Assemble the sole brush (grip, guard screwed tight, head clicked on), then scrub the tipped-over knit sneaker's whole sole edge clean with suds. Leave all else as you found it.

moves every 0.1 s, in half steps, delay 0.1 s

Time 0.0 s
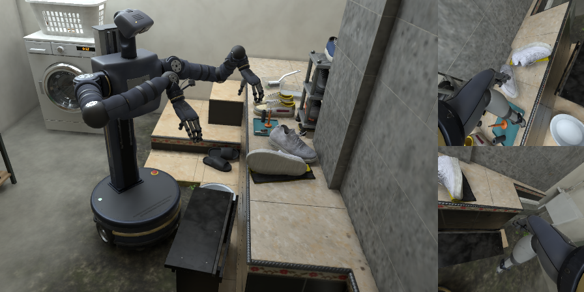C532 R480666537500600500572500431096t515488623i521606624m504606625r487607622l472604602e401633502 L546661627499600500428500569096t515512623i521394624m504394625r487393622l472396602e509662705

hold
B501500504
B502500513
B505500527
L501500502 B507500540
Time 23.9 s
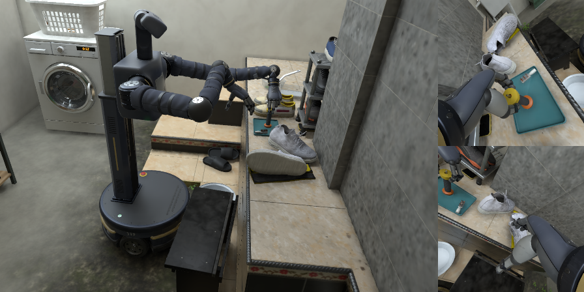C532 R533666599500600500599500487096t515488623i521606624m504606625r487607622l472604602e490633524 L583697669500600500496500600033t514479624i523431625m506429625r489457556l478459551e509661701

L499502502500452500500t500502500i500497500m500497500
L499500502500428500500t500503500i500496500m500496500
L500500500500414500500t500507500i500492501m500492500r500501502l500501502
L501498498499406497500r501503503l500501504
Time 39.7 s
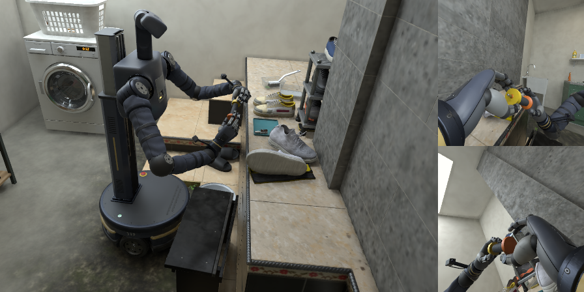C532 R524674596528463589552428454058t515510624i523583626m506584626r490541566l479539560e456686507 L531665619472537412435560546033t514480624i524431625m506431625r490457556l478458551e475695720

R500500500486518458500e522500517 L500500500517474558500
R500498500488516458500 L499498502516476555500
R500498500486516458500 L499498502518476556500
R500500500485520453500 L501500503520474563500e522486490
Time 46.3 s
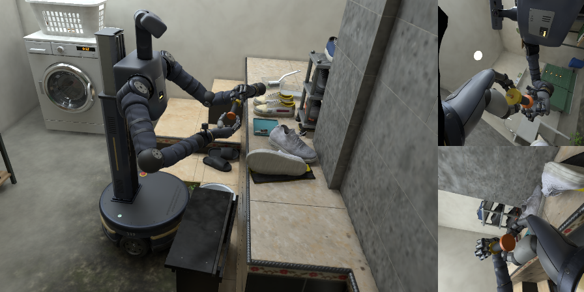C532 R524675596528462588595522479043t514516624i524576626m506574625r489542556l478542551e447673495 L531665619472537411566575511033t516480625i524431625m506432625r490457556l478458551e495693686

Rt501496500m500507500r500499505l500498504
Rl501498506
R500500500499500497500r500500502 L500500500501498503500
R500500500494506486500l501500504 L500500500506492521500
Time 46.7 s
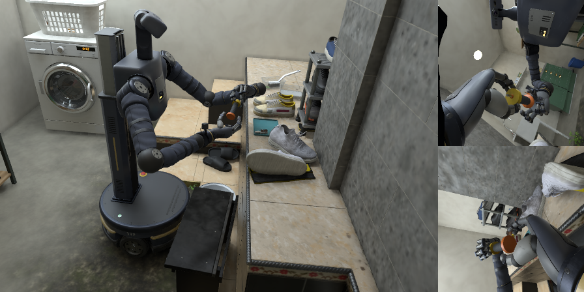C532 R524675596528462588595522479059t515510624i524583626m506583625r490541561l478540556e447673495 L531665619472538412566575511033t516480625i524431625m506432625r490457556l478458551e495693686

R501500503489514469500r500500502 L500500500512482542500e473524527
R501498503484520451500r500500502 L499498502519472565500
R499498502481526440500r500500502e519532527 L499498502525466581500
R498498499481528435500r500500502 L500500500527462588500
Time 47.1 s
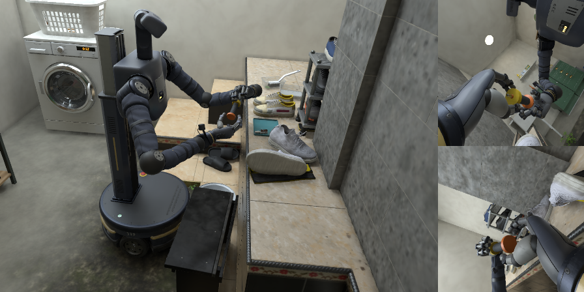C532 R524674596528463589595499470059t515510624i524584626m506584625r490541564l479539559e448677498 L531665619472538412539589526033t515480625i524431625m506432625r490457556l478458551e489698692

R500500500479528435500 L500500500527462588500
R500500500479528435500 L500500500527462588500e451502589
R500498500481526435500 L500498500527462586500
R497498501481524441500 L497498501523464579500
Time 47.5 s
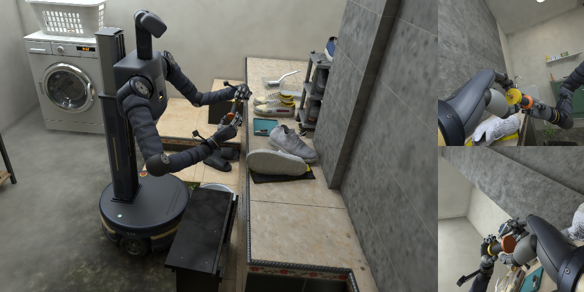C532 R524674596528463589574449455059t515510624i524584626m506584625r490541566l479539560e453684504 L531665619472538412468583546033t515480624i524431625m506432625r490457556l478458551e477702707

R497500501483522448500e524508522 L497498501521468567500t501467490i498515496m500517493e498424600
R500500500485520453500 L498498499520472563500
R503498499487518456500 L501500503519474559500
R500498500488516458500 L501500503518476556500
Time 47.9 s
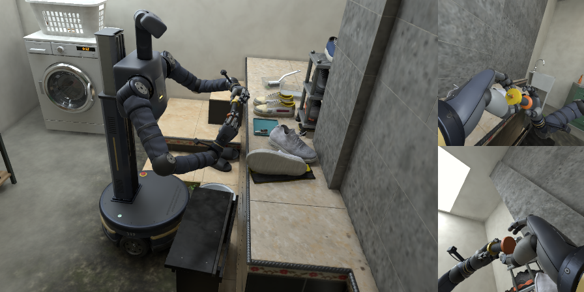C532 R524674596528463589538420454059t515510624i524584626m506584625r490541566l479539560e458686509 L531665619472538412422544544033t515480625i524432625m507432625r490457556l478458551e476687728

R500498500487516460500 L500498500516478555500
R500500500487518456500 L498498499519474560500e520478498
R500500500485520449500 L499500502523470568500e526498479
R500498500482524444500 L504500501524466577500
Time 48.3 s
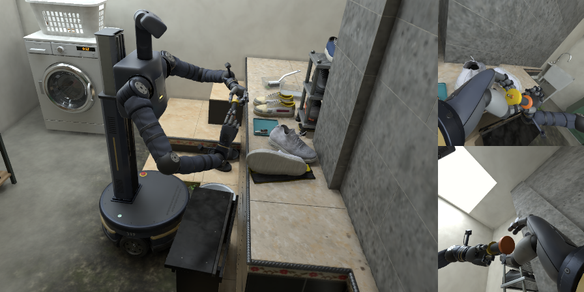C532 R524674596528463588504408460059t515510624i524584626m506584625r490541566l479539560e461687513 L530665619472537412405501531033t514480625i524432625m508432625r490457556l478458551e481675734

R498498499479526439500e524484510 L504498501526464584500t504467490i498514496m498517493
R498500499478526436500 L500498500529462587500
R500500500479528435500 L498500499529462589500
R499500502479526439500 L500500500527466582500
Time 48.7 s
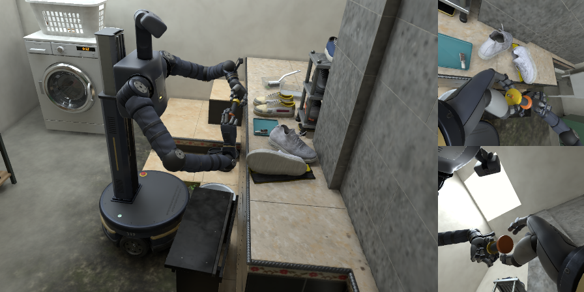C532 R524674596528463588456413477059t515510624i524584626m506584625r490541566l479539560e466685515 L531665619472537411419441501033t514480625i524432625m507432625r490457556l478458551e491669727

R499498502482520450500 L500500500523472568500t505466490
R498498499488514465500 L498498499516480549500
L498498499507492523500
R500500500
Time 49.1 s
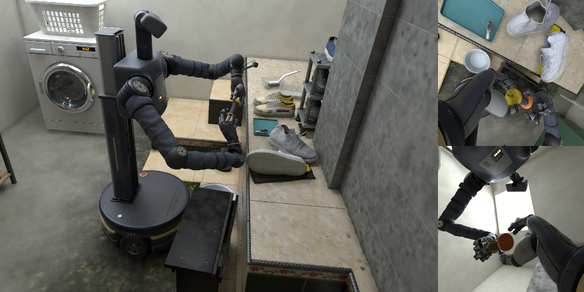C532 R524674596528463588424435497059t515510624i524584626m506584625r490541566l479539560e469682515 L531665619473538411460412475033t515480625i524432625m507432625r490457556l478458551e500663718

hold
hold
R499504502
R501510504t500504500i500496500m500496500
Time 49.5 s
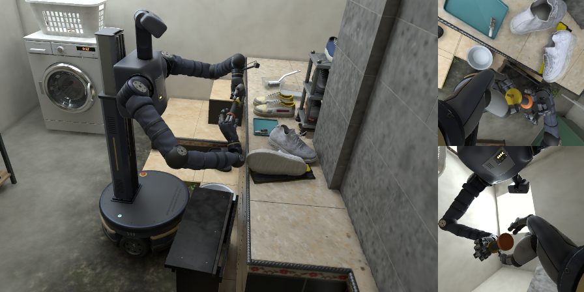C532 R524674596528463588424436497059t515510624i524584626m506584625r490541566l479539560e469681515 L531665619472538412463411474033t516480625i524431625m507432625r490457556l478458551e500662718

Rt500505500m500495500
Rt500505500i500495500m500495500
Rt500504500i500495500m500495500
Rt499504500i500495500m500495500
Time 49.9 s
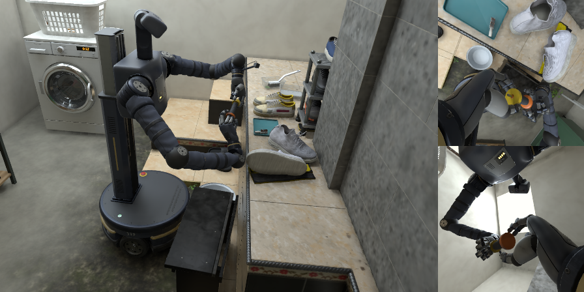C532 R524675597528463588424435497050t516514624i524580626m506579625r490541566l479539560e469682516 L531665619472538412462411474033t516480625i524431625m507432625r490457556l478458551e500662718

Rt499504500i500494500m500495500
Rt500504500i500494500m500495500
Rt500504500i500499500m500495500
Rt500499500m500495500
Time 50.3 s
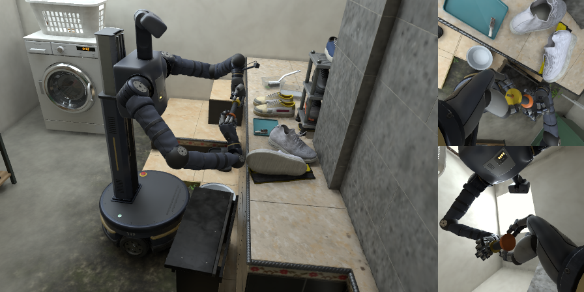C532 R524675597528463588424435497040t515518624i524574626m506573626r490541566l479539560e469682516 L531665619472538412462411474033t516480625i524431625m507432625r490457556l478458551e500663718

Rt500506499i499494499m500497499
Rt501518496i499488498m500492497r500500498l500500498
Rt502524494i499487497m500490496r500500497
R498500499501498503500l501500497 L500498500497502497500
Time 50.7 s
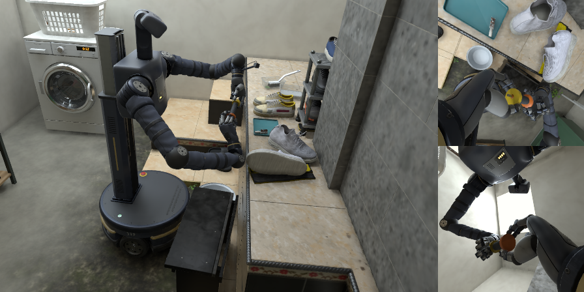C532 R524675597528463588424435497037t515519624i524572626m506571625r490541564l478540559e469682516 L531665619472538412462411474033t516480625i524431625m507432625r490457556l478458551e500662718

R499494497505494516500t502523494i498486497m500489496r500500497e501498498 L500498500492510479500
R499490496511486533500t502524494r500500497l501501498 L500498500486518458500
R499492496515480547500m500488496l501500498 L499498502478526436500t502467489
R500498500519474559500t503525494r500501497l500500498 L499500502473534420500
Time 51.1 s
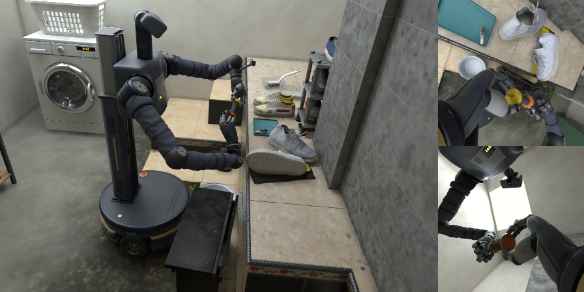C532 R524674596528463589436424488036t515520624i524571626m506570625r490541561l479540556e469682515 L531665619472537411441420485033t516480625i524431625m507432625r490457556l478458551e498664720

R500498500522474564500t503527493i498485497m500488496l500500498 L499500502473536414500
R500498500521474565500t504530491i498484496m500486495r500501497l500500498 L500500500473536414500
R501500498522474564500t504532490i498483495m499485494l500501498e479508487 L498500499472536416500e445534535
R501500498521476559500r500501498l500501498 L498500499473534418500
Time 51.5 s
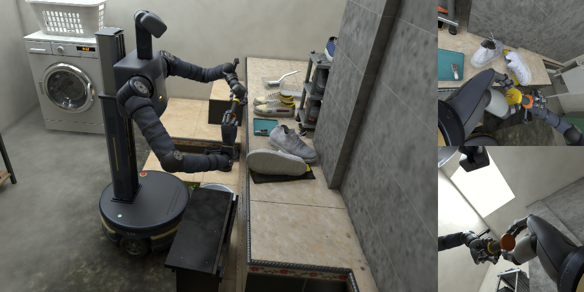C532 R524674596528463589483407467036t515520624i525571626m507570625r490541558l479540553e464686514 L531665619471537412406471518033t516480625i524431625m507432625r490457556l478458551e486673729

R500500500517478552500i497483495 L499502502477530428500
R500500500515482545500r500501499l500501499 L499502502479526439500
R501500498516484543500 L500502500480524443500e474566471
R501500498516482543500 L501502498481524441500t500467490e472602430
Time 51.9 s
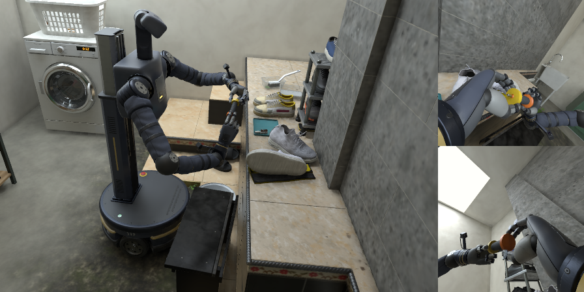C532 R524674597528463589525413456035t515520624i524571626m505570625r490542556l478541552e460687511 L531664619472538412411525539033t516480625i524431625m507432625r490457556l478458551e478680732

R501498498515482545500 L500502500479526439500e472618395
R501498498515482547500 L499502502478528436500e480604378
R501500498515482545500 L499502502481526441500
R499498497513486538500 L500502500483522448500
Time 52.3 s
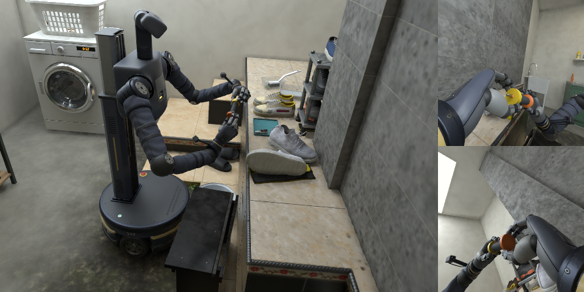C532 R524674597527463589559433454035t515520624i524571626m505570625r490542556l478542551e455686507 L531665619472537411442567546033t515480625i524431625m507431625r490457556l478458551e473702712

R499498497508492521500 L499500502489514469500
hold
R501498498502502501500 L499500502501500498500
Lt504468490
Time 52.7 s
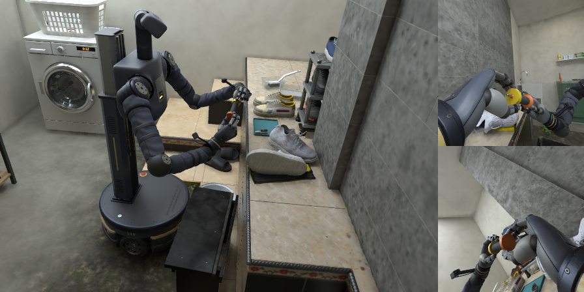C532 R524674597527463589570444456035t515520624i524571626m505570625r490542556l478542551e453685505 L531665619472537411459579545033t514480625i524431625m507431625r490457556l478458551e475706703

R501498498
Rt505537487i497480494m500484493 L500500500501500498500t504463487i497518495m499520492
R501498498503498505500t505541484i497478493m500482492 L500500500497504491500t505459484i497520493m499522490
R501498498506496514500t505542484m500481492e498492493 L499500502495510482500t505458483
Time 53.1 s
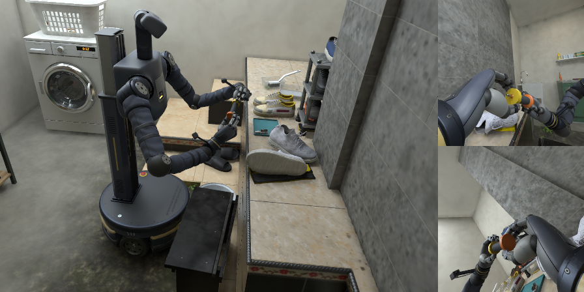C532 R524674597527463589571445455035t515520624i524571626m505570625r490542556l478542551e453685505 L531665619473537411461580545033t515480625i523431625m507431625r490457556l478458551e475706703

R501498498507494517500 L499500502493512475500
R501498498505494516500 L499500502493510477500
R501498496503498509500 L500500500496506486500
hold
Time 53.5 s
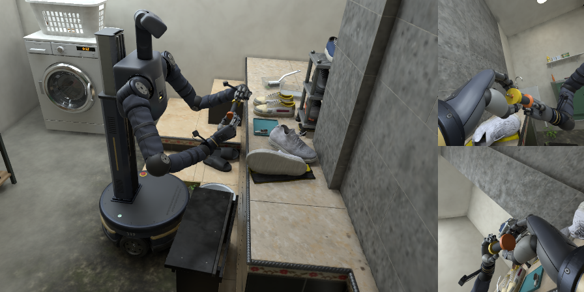C532 R524674597527463589580456458035t514520624i524571626m505570625r490542556l478542551e452683503 L531665619472536411478588543033t515479624i523431625m507431625r490457556l478458551e477706698

L499500502
hold
R501498498502502501500 L499500502501500498500
R501498498504500508500 L500500500499504489500
R501498498505496512500 L500500500495508482500
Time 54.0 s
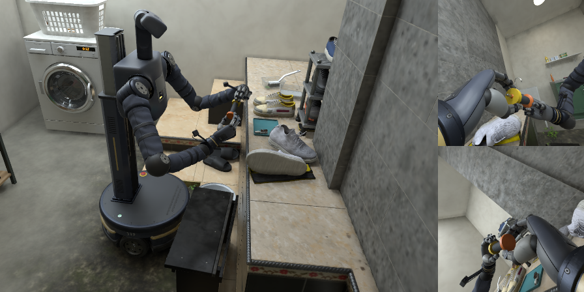C532 R524674597527463589581458458035t514520624i524571626m505570625r490542556l478542551e452683503 L531665619472537411481588543033t515479624i523431625m507431625r490457556l478458551e477706698

R503500499506494514500 L497500501494510479500
R503500499506496514500 L497500501494510479500
R501498498503498509500 L500500500496506486500
L500500500
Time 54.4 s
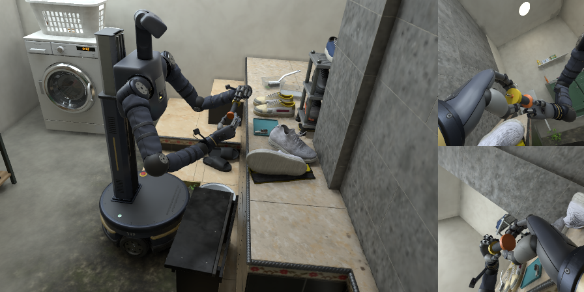C532 R524674597527463589586469460035t514520624i524571626m505570625r490542556l478542551e451682502 L531665619472537411497592539033t515479624i523431625m507431625r490457556l478458551e480705694

hold
hold
R501498498502498507500 L499500502499504489500
R501498498505496516500t507542483i497477492 L497500501495510477500
R501498498507492523500 L498500499491514468500
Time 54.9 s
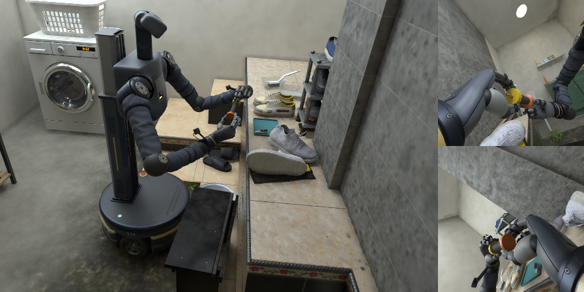C532 R524674597527463589588472462035t514520624i524571626m505570625r490542556l478542551e450681501 L531665619472537411501592538033t515479624i523431625m507431625r490457556l478458551e481705693

R501500498509490526500 L500500500489516463500
R503498499509492524500 L499500502490514465500
R501498498506494521500 L499500502492512472500
R501498498503496511500e501486492 L499500502497508484500
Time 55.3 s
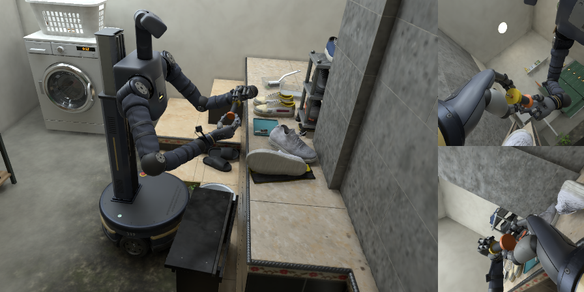C532 R524674597528462588594491467035t515521624i524571626m505570625r490542556l478542551e449679499 L531665619472537411528591529033t515479625i523431625m507431625r490457556l478458551e486702688

hold
hold
hold
R501498498503498509500 L500500500497504489500
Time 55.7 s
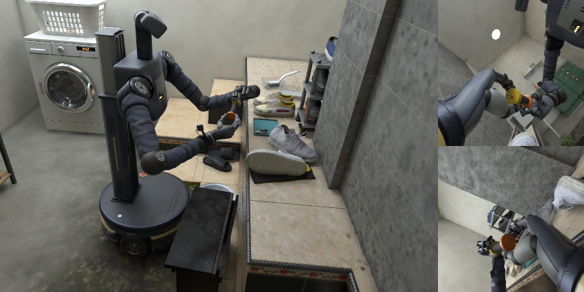C532 R524674597527463589595497469035t515521624i524571626m505570625r490542556l478542551e449677498 L531665619472537411536590526033t515479625i523431625m507431625r490457556l478458551e488700687

R501500498507494519500 L500500500493510475500
R501500498509490526500 L500500500491514463500e529470501
R501498498509488530500 L499500502488518458500
R500498500508488528500 L499500504489516461500e528468498
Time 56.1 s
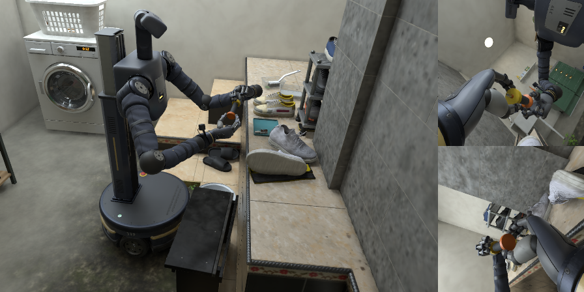C532 R524674597528462589596510474035t515521624i524571626m505570625r490542556l478542551e448675496 L531665618472537411552584519033t515479625i523431625m507431625r490457556l478458551e492697686

R499500497507492523500 L499498502491512470500e522474503
R501500498504496514500 L500498500495508482500
hold
hold
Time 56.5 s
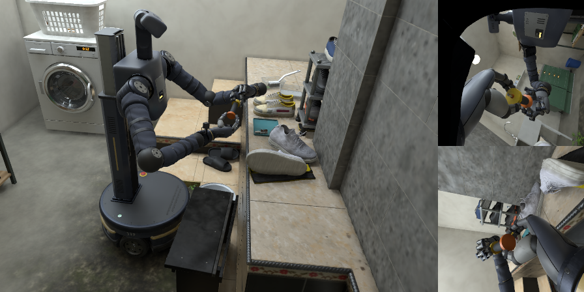C532 R524674597528463588594527482035t514521624i524571626m505570625r490542556l478542551e447672494 L530665619472537411570571507033t518480625i523431625m507432624r490457556l478458551e496692685

hold
Rt503522495i498488497m501490497
Rt499500500i500499500m500499500
Rt500499500i500502500m500501500 L499500502
Rt501498500i500503500m499503500 Lt501457483
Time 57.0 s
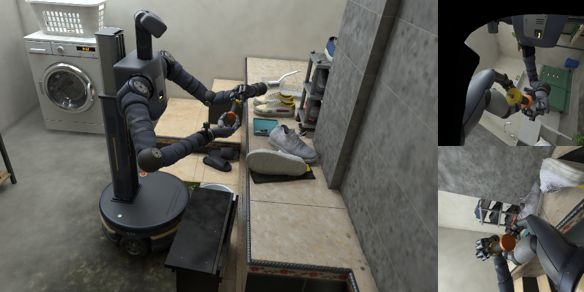C532 R524674597528463589595527482037t513519624i524571626m506570625r490542556l478542551e447672494 L530665619472537411571570507033t518480625i523431625m507432624r490457556l478458551e496691685

Rt501498500i500504500m500504500
Rt501494500i500507500m500507500r500499502l500499501
Rt502489500i500510500m501511500r500499504l500500503
Rt501493500i499507500m501508500l501498505
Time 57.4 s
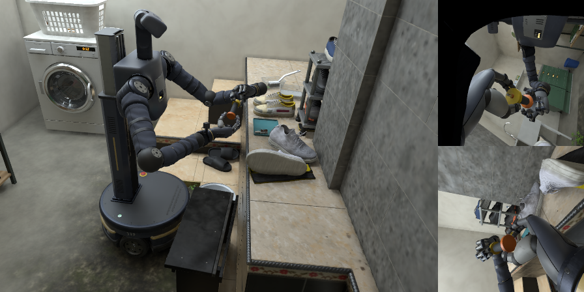C532 R524674597528463589594528482046t513515624i524576626m505575626r490542557l478542552e447672494 L530665619472537412571570507033t517480625i523431625m507432625r490457556l478458551e496691685

Rt501497500r500499506l501499503
Rt500501500l501498504
R500500500499504491500r500499505 L500498500503494511500
R500498500493510477500t500501500r500500502 L500498500509486530500t501458483i498519494
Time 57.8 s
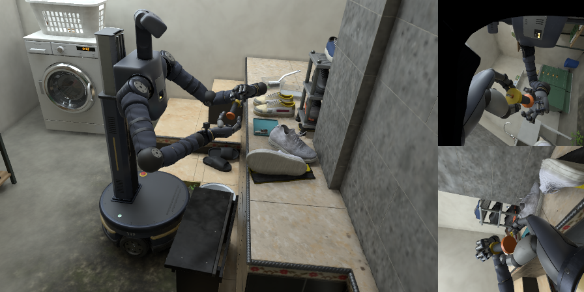C532 R524674597528463589594528482059t515509624i523583626m506583626r490541563l479540556e447672494 L530665619472537412571570507033t516480625i523431625m507432625r490457556l478458551e496691685

R499498502487516462500r500500502l500500502 L500498500517478552500
R500498500483522448500 L500498500522470570500e452540546
R500500500481524440500 L500500500523466579500
R499500502481526440500e521532528 L499500502525464581500
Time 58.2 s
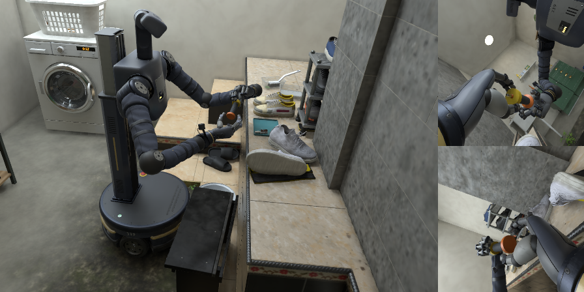C532 R524674596528463589595500470059t515510624i523583626m506583626r490540566l479539559e448677497 L531665619472538412539588526033t514480624i524431625m507432625r490457556l478458551e490698691

R500498500481526440500 L500500500525464581500
R500498500481526440500 L500500500525464581500
R500500500481526440500 L498500499525464581500t506458483e462484589
R500500500481524440500 L497498501523464579500
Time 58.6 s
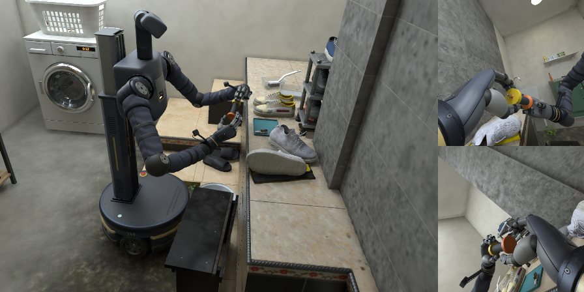C532 R524674596528463589576453456059t515510624i523583626m506583626r490540566l478539560e452684503 L531665619472538412474585545033t513479624i524432625m507431625r490457556l478458551e478702705

R499498502483522446500 L499500502521468572500
R500498500487518456500 L500500500519474560500
R500500500491514468500 L500498500513480544500
R500500500495506484500 L499498502506490521500
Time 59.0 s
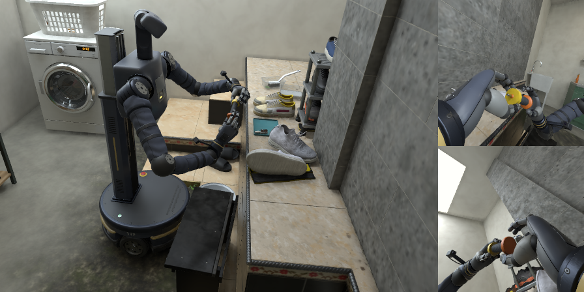C532 R524674596528463589543422454059t515510624i523583626m506583626r490540566l478539560e456687509 L531665619472538412425549545033t514479624i524431625m507431625r490457556l478458551e475691724

Re506494500
hold
hold
R502506501
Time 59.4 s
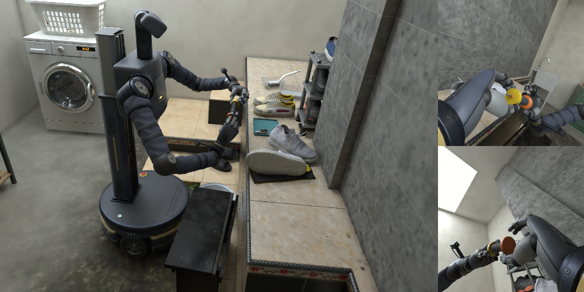C532 R524674597528463589536418455059t515510624i523583626m506583626r490540566l478539560e458687510 L531665619472537412419541543033t514479624i524431625m507431625r490457556l478458551e476688728

R503512503t500504500i500497500m500496500 Lt507457483m498523490
Rt500505500i500496500m500495500
R501502503t500505500i500496500m500495500
Rt500504500i500495500m500495500
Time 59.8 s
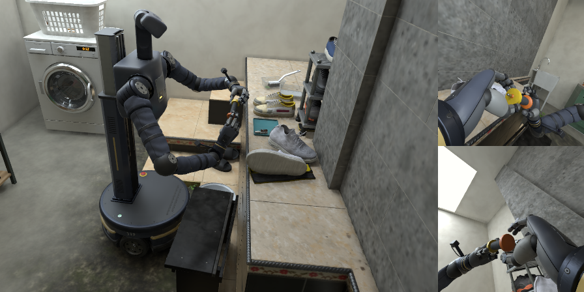C532 R525676597528463589536419455053t515512624i523581626m506580626r490540566l478539560e458687511 L531665619472538412419541543033t516480625i524431625m507432625r490457556l478458551e476688728

R500500500t500504500i500495500m500494500
Rt500504500i500494500m500494500
Rt500504500i500494500m500494500
Rt500504500i500493500m500494500
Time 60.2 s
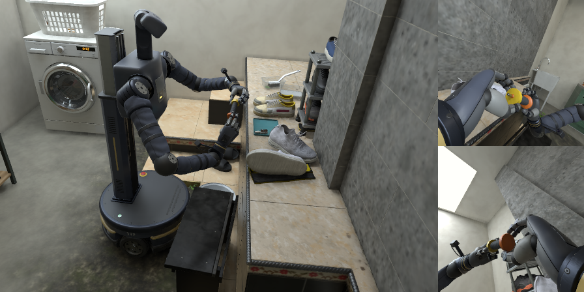C532 R525676597528463589536419455042t515517624i523575626m506573626r490540566l478539560e458688511 L531665619472538412419541543033t516480625i524431625m507432625r490457556l478458551e476688728

Rt500499500i500498500m500494500
Rt501509499i500495499m500496499r500500499
Rt502526494i499488497m500490496r500500497l501500498
Rt504541486i498481494m500484492
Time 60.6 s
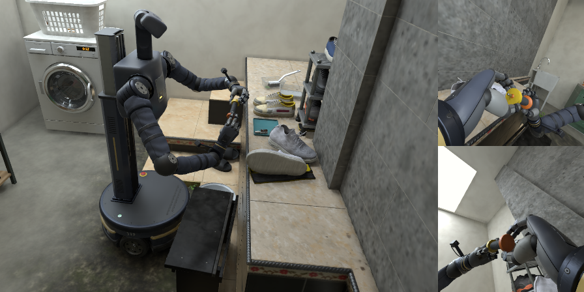C532 R525676597528463589536419454039t515517625i524571626m506569626r490540566l478539560e458688511 L531665619472538412420541543033t516480625i524431625m507432625r490457556l478458551e476688728

Rt504542484i497478493m499482491r500500497l501500497
R497492497t504543483i497476492m499479491r500500497l501500497
R495488496501500503500r500500497 L500498500498500499500
R497490497504498508500r500500497l500500498 L500498500497504491500
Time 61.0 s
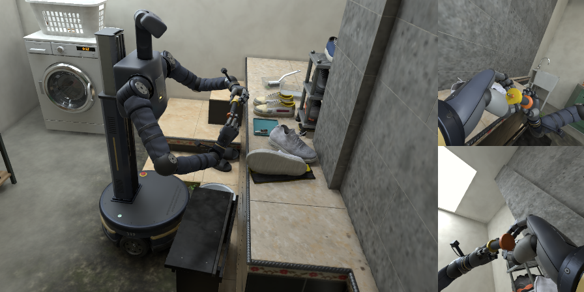C532 R524675597528463589536419455035t515520624i523571626m505569625r490540562l479539556e458687510 L531665619472538412419541543033t516480625i524431625m507432625r490457556l478458551e476688728

R499496497504494514500r500500497l500500498 L500502500495508482500
R501498498505494516500 L500502500493508477500t502457483i498519494m498522490
R501498498508494515500t508542484r500501497l500501498 L500500500492508479500
R500498500505496510500 L497502501496506486500
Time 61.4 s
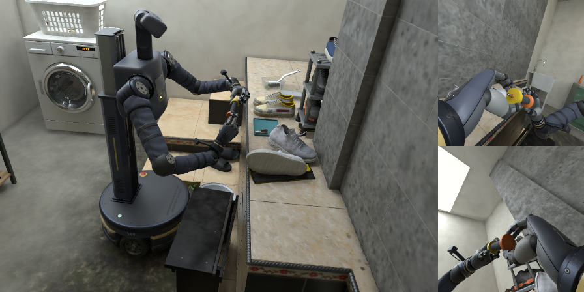C532 R524674597528464589545423454034t510521624i524570626m506569625r491540559l479539554e456686508 L531665619473537411427552544033t519480625i524431625m507433625r490457556l478458551e475692724

Rt513542484l500501498
Rt513542483r499501499l500501499
L500500500t499458483m499521490
hold
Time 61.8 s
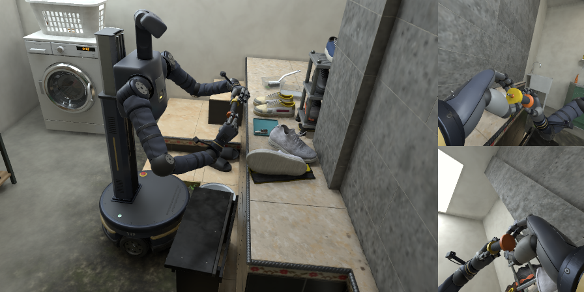C532 R524674597528463589549426454034t510520624i525570626m506569625r490541557l479540552e456686508 L531665619473537411431557545033t519479625i525431625m506433625r490457556l478458551e475694722

R500500500504498508500t513542483r500502499l500501499 L500500500497504491500
R500500500506494514500 L500500500495508482500
R499500497507494517500 L498500499494510479500t497458483
R501498498508494515500 L498500499494510479500
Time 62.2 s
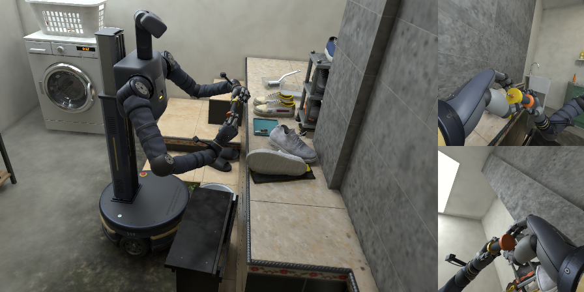C532 R524674597528463589553429454034t511520624i525570626m506569625r490543556l478542551e455686507 L531665619473537411436562546032t520479625i525431625m506433625r490457556l478458551e475696719

R500498500505496510500t514543483 L500500500496506486500
hold
hold
Lt495458483
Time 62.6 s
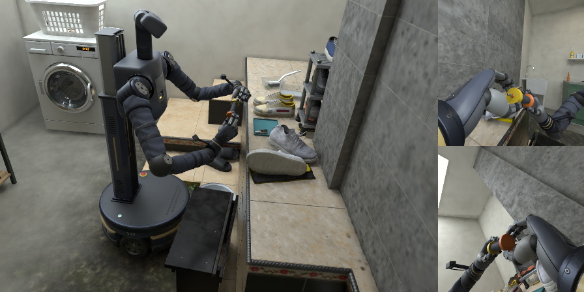C532 R524674597528463589560434454034t511520624i525570626m506568625r490543556l478542551e454686507 L531665619473537411444568546032t520479625i525430625m506433625r490457556l478458551e475699716

L498500499499502497500
R500500500504498508500 L498500499497504491500
R500500500507496513500t515543483i496476492 L497500501495506484500
R500498500506494514500e498492493 L497500501494508479500
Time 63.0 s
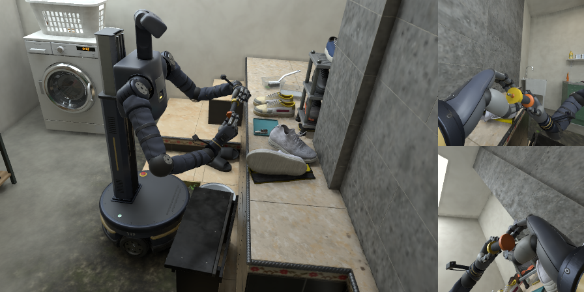C532 R524674597528463589561435454034t512520624i525570626m506568625r490543556l478542551e454686506 L531665619472537411446570546032t519479625i525430625m506433625r490457556l478458551e475699715

R500498500506494514500 L500500500493508481500t494459483m499520491
L500500500495506488500
R500500500503498505500
Rt516543482 L498500499501502496500
